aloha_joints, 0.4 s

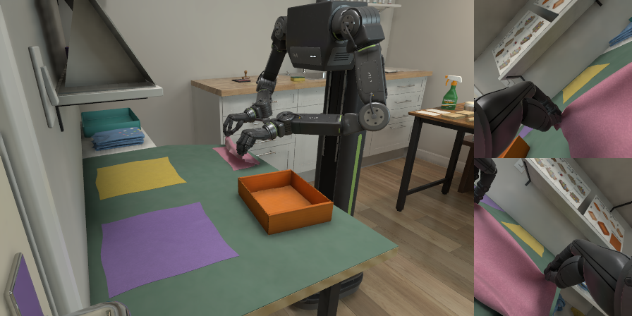R joints -1 35 -57 114 -57 -58 87, 415 -105 66, 59 1 -81, 81 3 59, 0, tips 12 34 104, 18 38 104, 5 42 105, -11 38 102, -23 40 92. L joints -4 26 -45 108 -56 -49 80, 455 105 63, 59 1 -80, -80 0 -59, 0, tips 12 -33 104, 18 -39 105, 5 -41 105, -11 -38 103, -23 -40 91. Torso joints 800. Base. Camera 876 1014 435, -38 -85 -37, -91 41 -1
[-0.063, 0.451, -0.787, 1.882, -0.976, -0.859, 1.393, 0.00, 0.012, -0.033, 0.104, 0.018, -0.039, 0.105, 0.005, -0.041, 0.105, -0.011, -0.038, 0.103, -0.023, -0.040, 0.091, -0.013, 0.609, -0.999, 1.983, -0.991, -1.011, 1.523, 0.00, 0.012, 0.034, 0.104, 0.018, 0.038, 0.104, 0.005, 0.042, 0.105, -0.011, 0.038, 0.102, -0.023, 0.040, 0.092, 0.800, 0.000, 0.000, 0.000]

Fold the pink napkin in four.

[-0.018, 0.448, -0.787, 1.867, -0.780, -0.887, 1.275, 0.00, 0.017, -0.063, 0.088, 0.015, -0.022, 0.095, 0.004, -0.033, 0.100, -0.011, -0.038, 0.103, -0.023, -0.040, 0.091, 0.044, 0.602, -1.000, 1.963, -0.806, -1.016, 1.436, 0.00, 0.017, 0.064, 0.087, 0.015, 0.023, 0.096, 0.004, 0.031, 0.100, -0.011, 0.039, 0.102, -0.023, 0.040, 0.092, 0.799, 0.000, 0.000, 0.000]
